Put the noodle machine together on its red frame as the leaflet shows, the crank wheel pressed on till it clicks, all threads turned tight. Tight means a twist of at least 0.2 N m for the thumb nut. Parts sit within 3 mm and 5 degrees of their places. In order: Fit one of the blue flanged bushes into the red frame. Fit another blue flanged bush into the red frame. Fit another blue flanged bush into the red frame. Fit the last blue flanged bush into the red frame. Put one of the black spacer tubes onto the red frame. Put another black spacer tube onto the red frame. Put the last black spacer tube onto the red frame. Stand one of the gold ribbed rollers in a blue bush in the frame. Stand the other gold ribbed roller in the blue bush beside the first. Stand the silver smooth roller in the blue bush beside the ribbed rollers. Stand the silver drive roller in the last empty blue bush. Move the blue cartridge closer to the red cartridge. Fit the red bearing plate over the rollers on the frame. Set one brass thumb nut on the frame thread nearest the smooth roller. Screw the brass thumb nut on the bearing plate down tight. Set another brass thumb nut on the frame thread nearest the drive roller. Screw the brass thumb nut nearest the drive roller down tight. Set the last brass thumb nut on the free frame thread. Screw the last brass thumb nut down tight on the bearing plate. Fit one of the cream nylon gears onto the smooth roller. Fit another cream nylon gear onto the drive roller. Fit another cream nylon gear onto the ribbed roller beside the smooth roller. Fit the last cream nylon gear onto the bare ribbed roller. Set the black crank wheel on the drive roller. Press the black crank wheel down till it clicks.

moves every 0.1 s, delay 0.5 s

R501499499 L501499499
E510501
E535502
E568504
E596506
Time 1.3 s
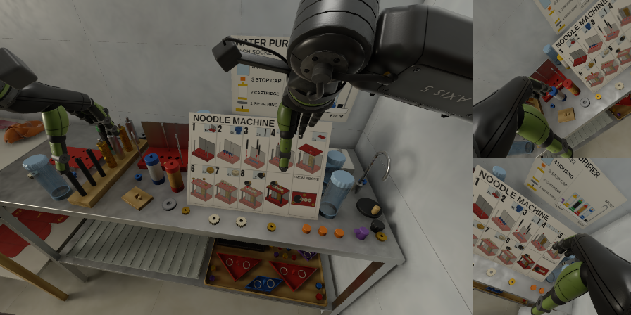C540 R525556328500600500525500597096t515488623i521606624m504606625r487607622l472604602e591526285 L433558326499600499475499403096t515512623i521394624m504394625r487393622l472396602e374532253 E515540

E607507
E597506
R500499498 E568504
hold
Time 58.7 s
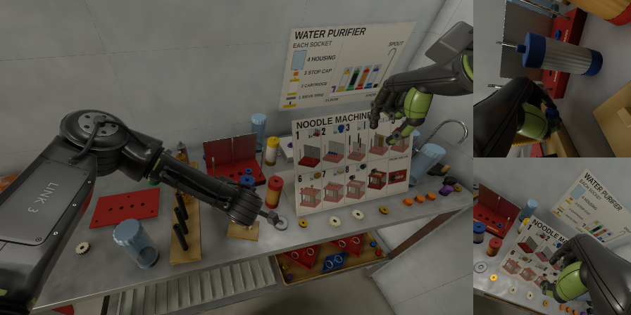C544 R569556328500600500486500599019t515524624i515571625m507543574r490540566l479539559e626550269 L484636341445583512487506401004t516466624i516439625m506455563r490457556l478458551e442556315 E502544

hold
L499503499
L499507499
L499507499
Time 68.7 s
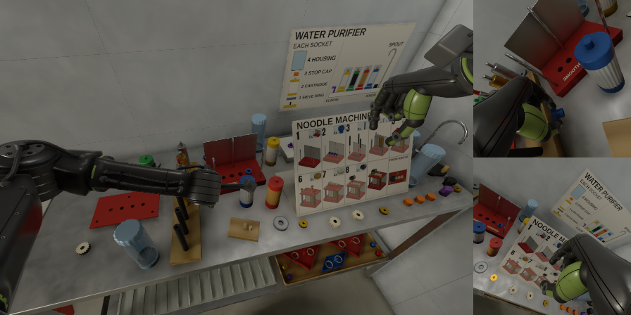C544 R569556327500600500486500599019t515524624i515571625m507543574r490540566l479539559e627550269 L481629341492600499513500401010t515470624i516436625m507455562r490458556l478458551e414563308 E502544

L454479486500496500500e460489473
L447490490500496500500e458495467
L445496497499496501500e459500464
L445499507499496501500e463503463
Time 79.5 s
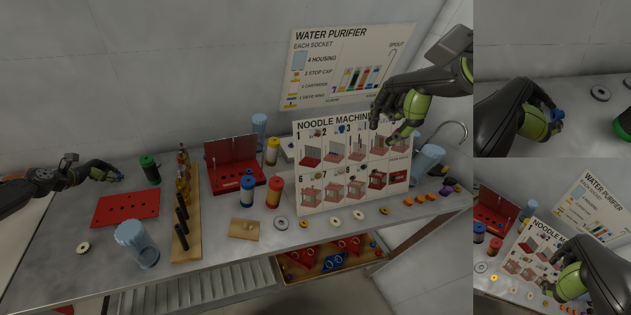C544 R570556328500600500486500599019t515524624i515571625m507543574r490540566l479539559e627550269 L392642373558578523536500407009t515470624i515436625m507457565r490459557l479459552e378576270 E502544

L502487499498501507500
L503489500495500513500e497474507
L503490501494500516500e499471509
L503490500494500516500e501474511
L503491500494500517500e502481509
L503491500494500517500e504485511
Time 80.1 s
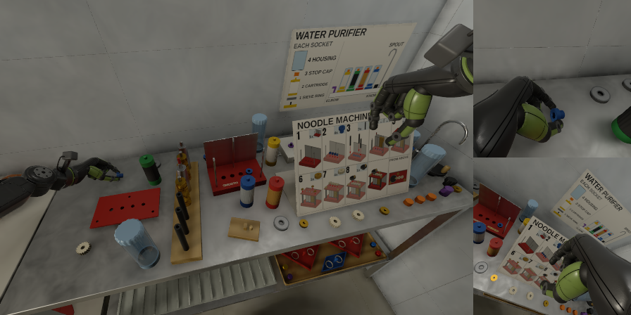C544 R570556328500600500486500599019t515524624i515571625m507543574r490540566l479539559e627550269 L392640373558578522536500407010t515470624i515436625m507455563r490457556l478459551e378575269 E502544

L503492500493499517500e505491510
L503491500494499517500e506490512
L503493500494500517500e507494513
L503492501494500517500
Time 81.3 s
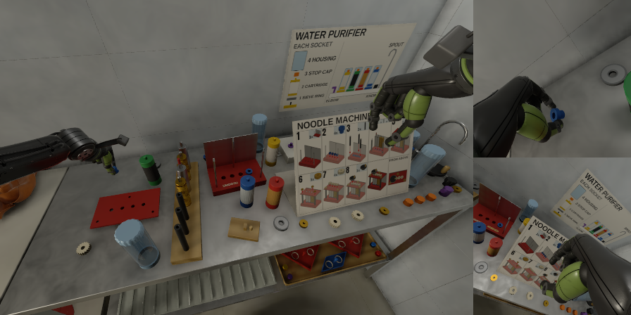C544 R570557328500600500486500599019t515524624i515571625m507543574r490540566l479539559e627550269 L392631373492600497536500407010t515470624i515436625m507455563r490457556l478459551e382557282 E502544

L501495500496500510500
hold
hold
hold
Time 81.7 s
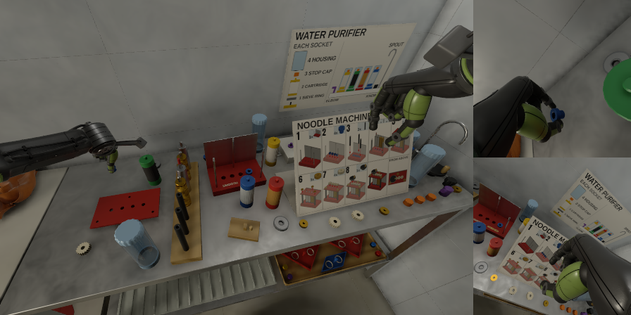C544 R570557328500600500486500599019t515524624i515571625m507543574r490540566l479539559e627550269 L392629373467594488535501407010t515470624i515436625m507455563r490457556l478459551e388555289 E502544

hold
hold
L500500498
hold
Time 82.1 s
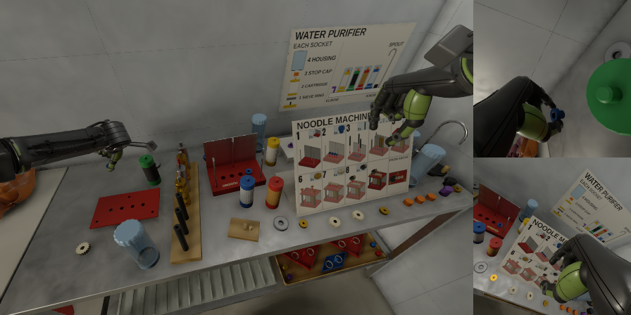C544 R570557327500600500486500599019t515524624i515571625m507543574r490540566l479539559e627550269 L392627373453587482535500406010t515470624i515436625m507455563r490457556l478459551e392554294 E502544

hold
Lt500487496i502514496l500499500
hold
L502489499500501501500
L504473499500504501500
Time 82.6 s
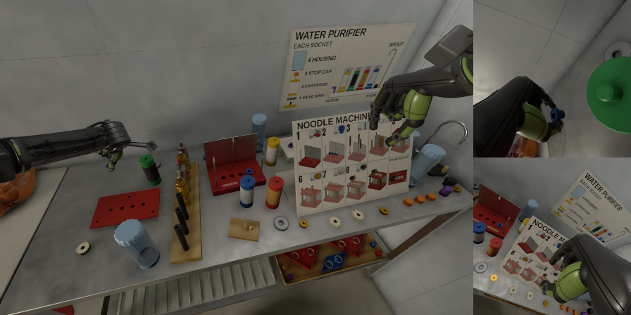C544 R570556327500600500486500599019t515524624i515571625m507543574r490540566l479539559e627550269 L392627373454587482535500406010t515470624i515436625m507455563r490457556l478459551e392554294 E502544

L512460498501507500500
L523456497500509500500
L535460497500510500500e502482500
L544470497500510500500e508485506
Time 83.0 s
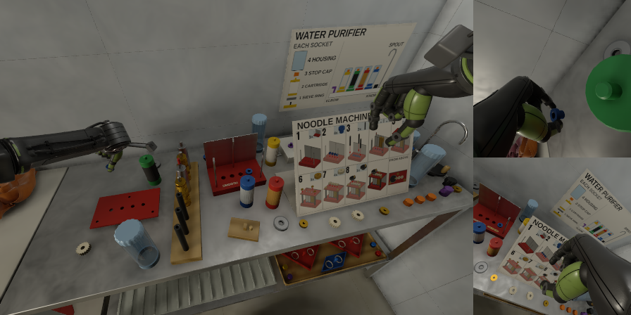C544 R570556327500600500486500599019t515524624i515571625m507543574r490540566l479539559e627550269 L392627372453587482535500406010t515470624i515436625m507455562r490457556l478458551e392554294 E502544

L550479496500510500500e512489510
L552484497500510500500e516490513
L553485497500509500500e519490515
L552486496499509500500e520492515
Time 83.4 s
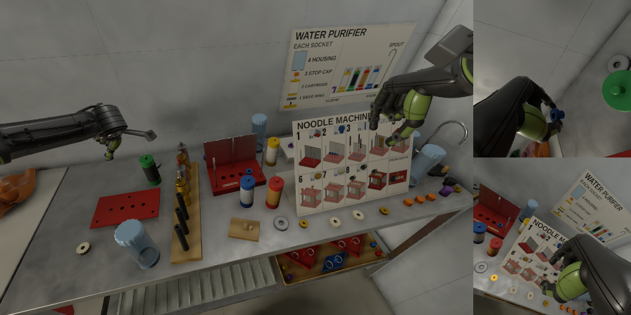C544 R570556327500600500486500599019t515524624i515571625m507543574r490540566l479539559e627550269 L399611372451586488525500403010t514470624i515436625m507455562r490457556l478458551e390548291 E502544

L553485496500510500500e522492515
L552486496500510500500e524492515
L553486496500510499500e526491515
L553485496500509499500
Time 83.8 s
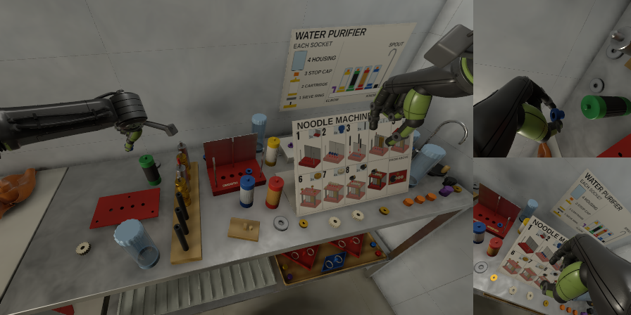C544 R570556328500600500486500599019t515524624i515571625m507543574r490540566l479539559e627550269 L420602372450586496510501401010t514470624i515436625m507455562r490457556l478458551e394542294 E502544

L552486496500509500500
L552486496500510500500
L552486496500510500500e532493512
L551488496500510500500e535492511
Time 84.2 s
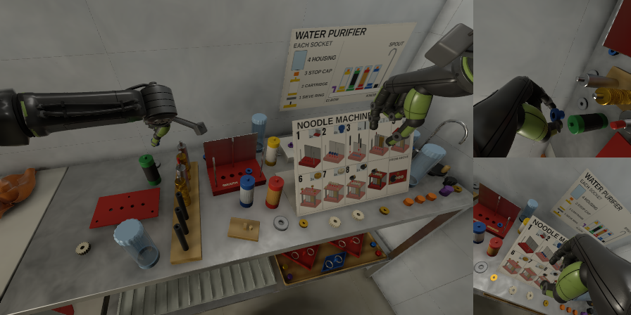C544 R570556327500600500486500599019t515524624i515571625m507543574r490540566l479539559e627550269 L443596371450586503496500400010t514470624i515436625m507455562r490457556l478458551e403539301 E502544

L550497497500510499500e533498510
L545513497500510499500
L533527497500509500500
L517537498500507500500
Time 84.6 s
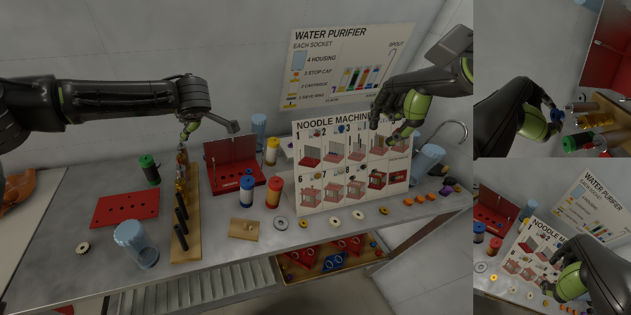C544 R569556327500600500486500599019t515524624i515571625m507543574r490540566l479539559e627550269 L466591370451586510481500402010t514470624i515436625m507455562r490457556l478458551e415536307 E502544

L506540499500505500500
L500537499e504520504
L499533499501501499500e504517503
L499531499e503516502
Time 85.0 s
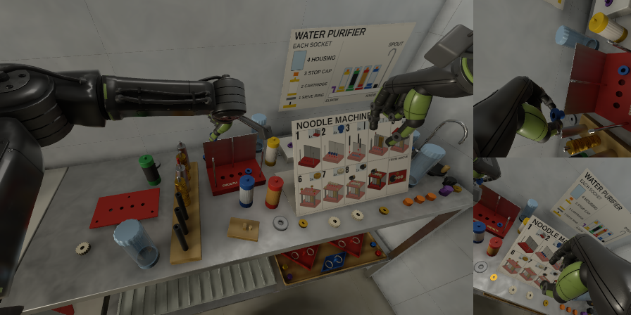C544 R569556327500600500486500599019t515524624i515571625m507543574r490540566l479539559e626550269 L487593370453586516467500406010t514470624i515436625m507455562r490457556l478458551e429535311 E502544

L499533499
L499532499
L499531499
L499530499t502487497
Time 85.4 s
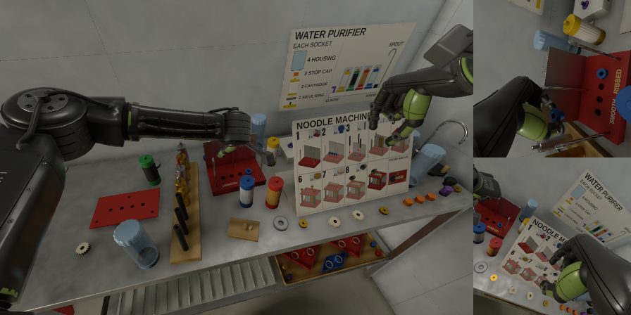C544 R569557327500600500486500599019t515524624i515571625m507543574r490540566l479539559e627550269 L490609369453586519462500408010t514470624i515436625m507455562r490457556l478458551e433544314 E502544

L499522499
L499510499
hold
hold
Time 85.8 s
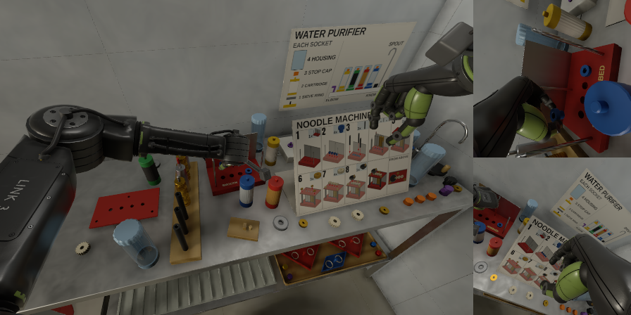C544 R569556327500600500486500599019t515524624i515571625m507543574r490540566l479539559e626550269 L490623369454587520461500408010t514470624i515436625m507455562r490457556l478458551e434551315 E502544

hold
hold
L498498500
hold
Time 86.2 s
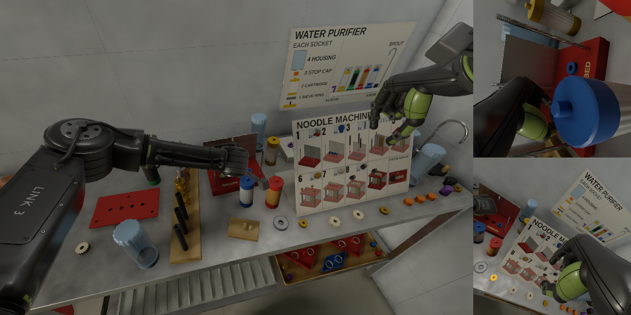C544 R569556327500600500486500599019t515524624i515571625m507543574r490540566l479539559e626550269 L490631369454587520461500408010t515471624i515437625m507455562r490457556l478458551e435558315 E502544

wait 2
L502499499500508500500e498496500
L505499499500516500500
L506499499500519500500
L506500499500519500500
L506499499500519500500
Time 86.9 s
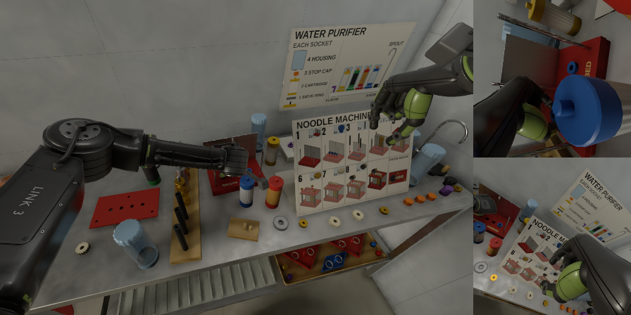C544 R569556327500600500486500599019t515524624i515571625m507543574r490540566l479539559e626550269 L490631370454587520461500408010t515471624i515437625m507455562r490457556l478458551e435557315 E502544

L506499499500519500500e490495498
L506499500501519500500e492493498
L506500499500518499500
L504499499500512499500
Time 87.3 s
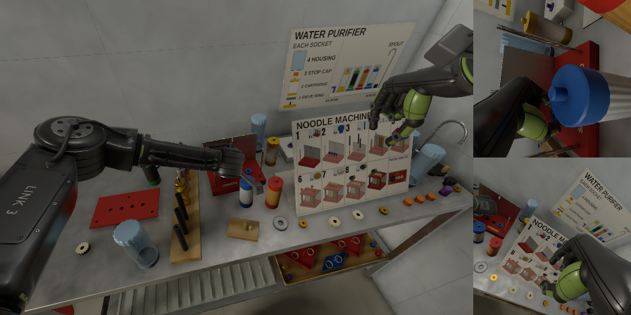C544 R569556327500600500486500599019t515524624i515571625m507543574r490540566l479539559e626550269 L492631370458587528445500416010t515471624i515437625m507455562r490457556l478458551e432556314 E502544

hold
hold
L499500497t502484495i503516495
L499502496t502479493i503520492
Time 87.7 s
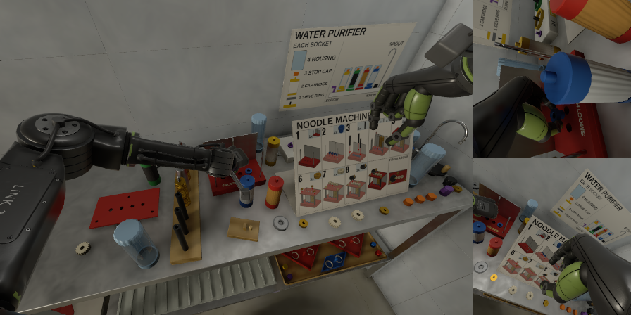C544 R569556327500600500486500599019t515524624i515571625m507543574r490540566l479539559e627550269 L495632370467586538424500435010t515471624i515437625m507455562r490457556l478458551e428554313 E502544

L499503496i503521492
L499502498t502478493i504522492
L499501499
L499500499t502478492
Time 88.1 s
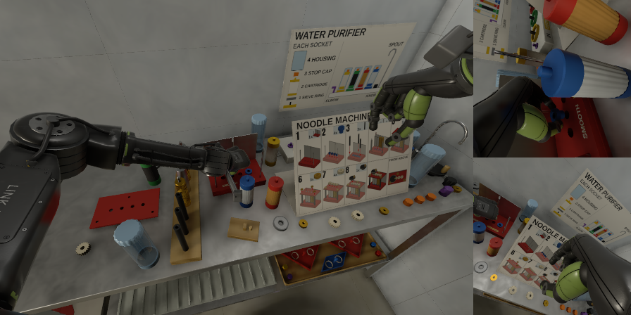C544 R569557327500600500486500599019t515524624i515571625m507543574r490540566l479539559e627550269 L497632371472587542417500444010t515471624i515437625m507455562r490457556l478458551e427554313 E502544

hold
hold
L499500499
L499501499
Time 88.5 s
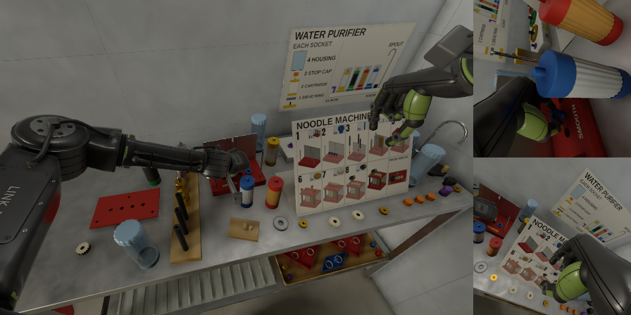C544 R569557327500600500486500599019t515524624i515571625m507543574r490540566l479539559e627550269 L497633369472587541417500444009t515470624i515437625m507455562r490457556l478458551e426555313 E502544

L499502499
hold
L499500499
hold
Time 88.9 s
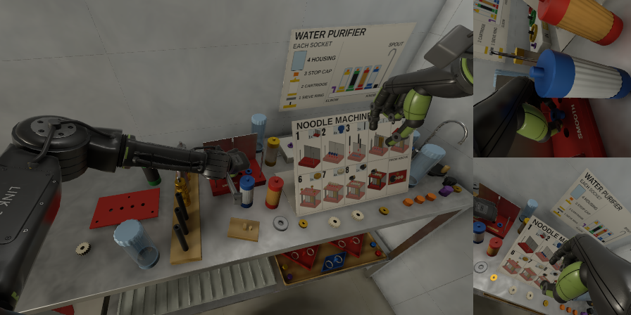C544 R569557327500600500486500599019t515524624i515571625m507543574r490540566l479539559e627550269 L497633369472587541417500444009t515470624i516437625m507455562r490457556l478458551e426555313 E502544

hold
L499498499
L499496499
L499496501
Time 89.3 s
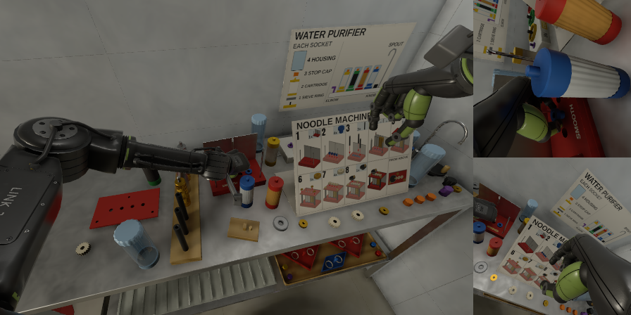C544 R569557327500600500486500599019t515524624i515571625m507543574r490540566l479539559e627550269 L497634369472587541417500444009t515470624i516437625m507455562r490457556l478458551e426556313 E502544

L498497502
L498499502
L499502500
L499504499
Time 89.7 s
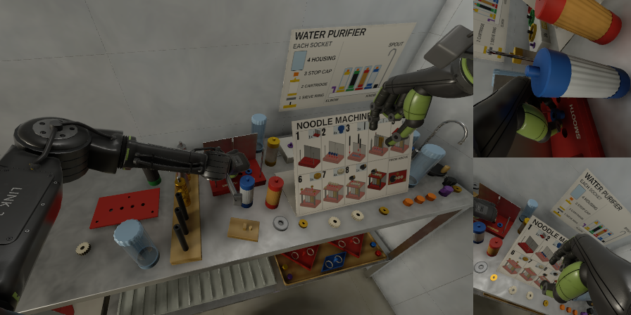C544 R569557327500600500486500599019t515524624i515571625m507543574r490540566l479539559e627550269 L497634369472587541417500444009t515470624i516437625m507455562r490457556l478458551e426556313 E502544

L499503499
Lt503479493i503523491
hold
hold
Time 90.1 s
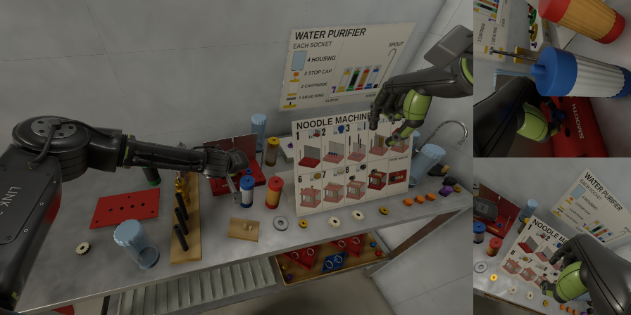C544 R569557327500600500486500599019t515524624i515571625m507543574r490540566l479539559e627550269 L496634370472587542417500444009t515470624i516437625m507455562r490457556l478458551e426555313 E502544

L499499499
L499498499
hold
L499499500
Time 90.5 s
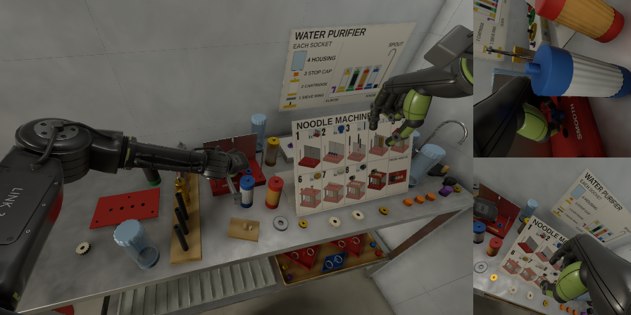C544 R569557327500600500486500599019t515524624i515571625m507543574r490540566l479539559e627550269 L497635371472587542417500444009t514470624i515437625m507455562r490457556l478458551e427556313 E502544

hold
L499501500
L499502500
L499502499
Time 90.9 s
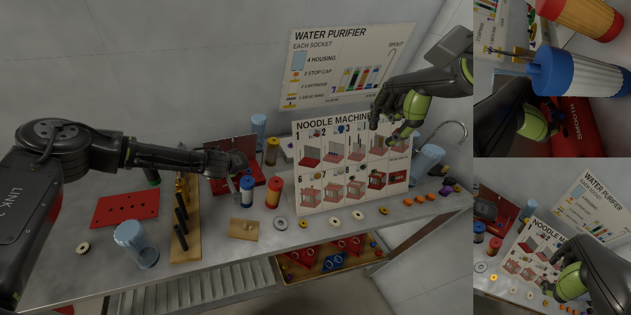C544 R569557327500600500486500599019t515524624i515571625m507543574r490540566l479539559e627550269 L497635370472587541417500444009t514470624i515437625m507455562r490457556l478458551e427556313 E502544

Lt505479493
hold
hold
L499499498
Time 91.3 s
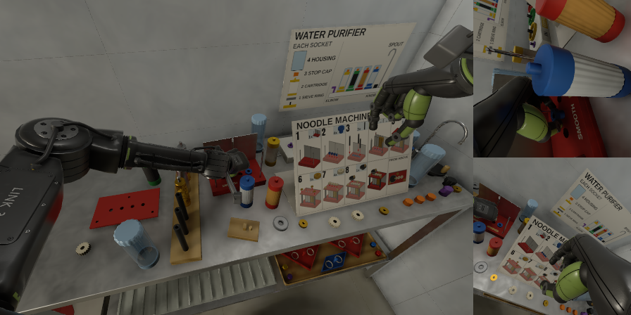C544 R569557327500600500486500599019t515524624i515571625m507543574r490540566l479539559e627550269 L497635371472587541417500444009t515470624i515437625m507455562r490457556l478458551e427556313 E502544

L499497498
L499496499
L499496499
L499496501
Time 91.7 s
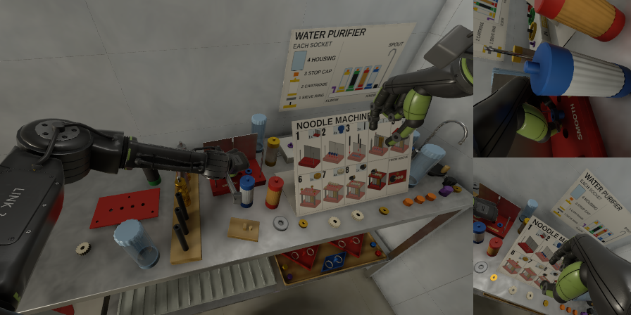C544 R569557327500600500486500599019t515524624i515571625m507543574r490540566l479539559e627550269 L497635371472586542417500444009t514470624i515437625m507455562r490457556l478458551e427557313 E502544

L499497502t500478493
L499500501
L499502499
L499503499
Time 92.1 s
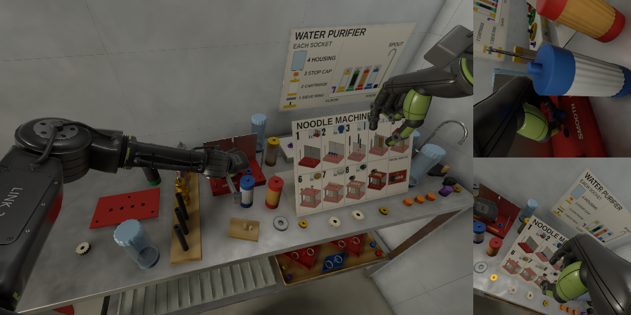C544 R569557327500600500486500599019t515524624i515571625m507543574r490540566l479539559e627550269 L497634371472587541417500444009t517470624i515437625m507455562r490457556l478458551e427556313 E502544

L499502499
L499502499
L499503500
hold
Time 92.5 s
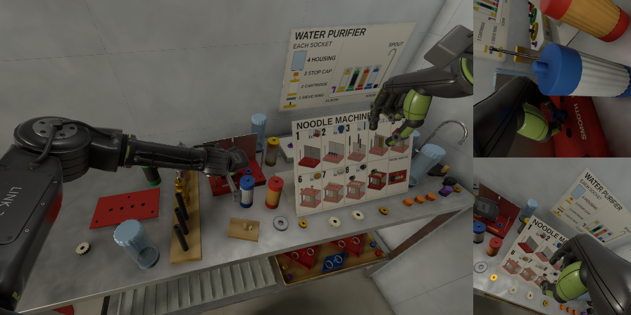C544 R569557327500600500486500599019t515524624i515571625m507543574r490540566l479539559e627550269 L496634372472587541417500444009t517470624i515437625m507455562r490457556l478458551e427556313 E502544

L498502500
hold
hold
L498500500
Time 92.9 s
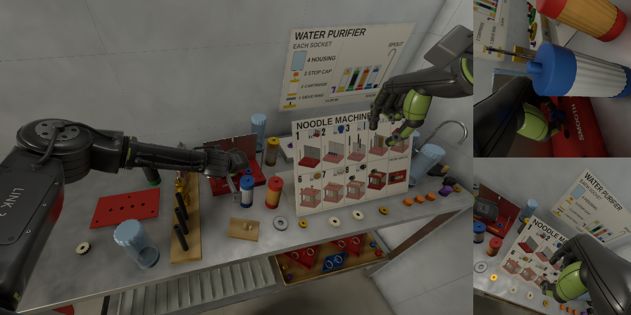C544 R569557327500600500486500599019t515524624i515571625m507543574r490540566l479539559e627550269 L497635372472587542417500444009t516470624i515437625m507455562r490457556l478458551e427557313 E502544

L498499500
L498498500
L498497499
L499497497
L500498495
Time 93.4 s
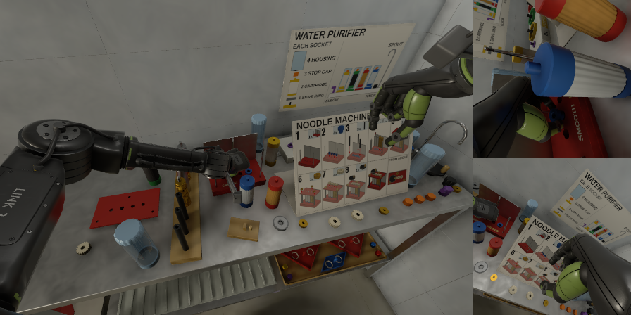C544 R569557328500600500486500599019t515524624i515571625m507543574r490540566l479539559e627550269 L497635372472587542417500444009t516471624i515438625m507455562r490457556l478458551e427557313 E502544

hold
L500499497
Lt500478492
hold
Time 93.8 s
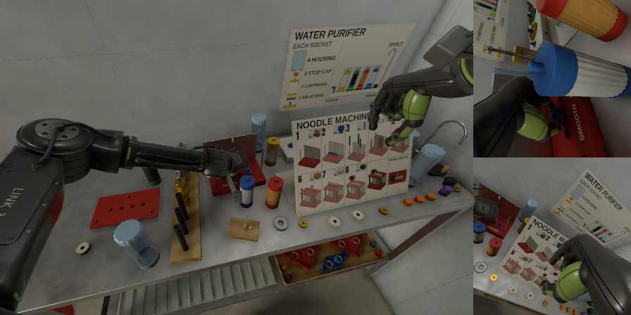C544 R569557328500600500486500599019t515524624i515571625m507543574r490540566l479539559e627550269 L497634372472587541417500444009t516470624i515437625m507455562r490457556l478458551e427556313 E502544

hold
L499498500
L499497501
L499497501
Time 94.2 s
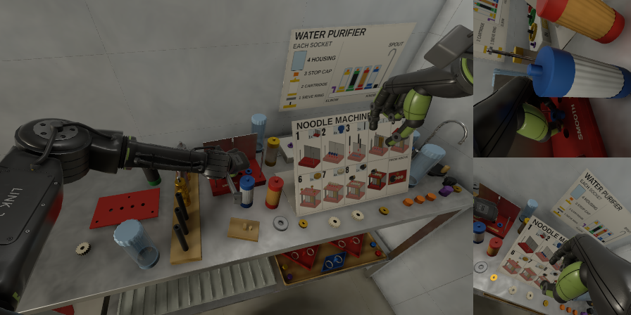C544 R569557327500600500486500599019t515524624i515571625m507543574r490540566l479539559e627550269 L497634370472587541417500444009t516470624i515437625m507455562r490457556l478458551e426557313 E502544

hold
L499500500
hold
L499501499t504478493
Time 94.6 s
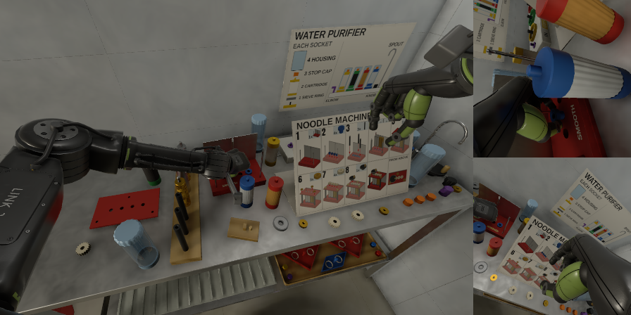C544 R569557327500600500486500599019t515524624i515571625m507543574r490540566l479539559e627550269 L497634370472587541417500444009t514470624i515437625m507455562r490457556l478458551e426556313 E502544

L499501499
L499502499
L499502499e503500501
hold
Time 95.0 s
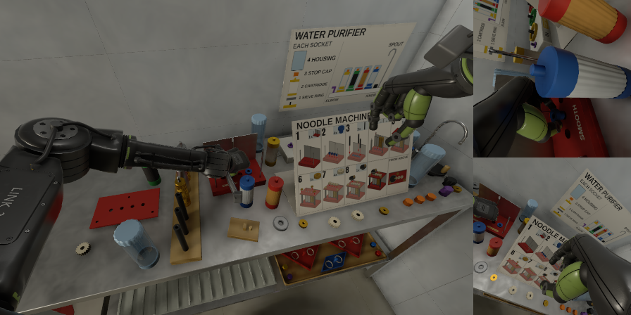C544 R569557327500600500486500599019t515524624i515571625m507543574r490540566l479539559e627550269 L497634371472587541417500444009t514470624i515437625m507455562r490457556l478458551e427556313 E502544

hold
hold
hold
L499501499
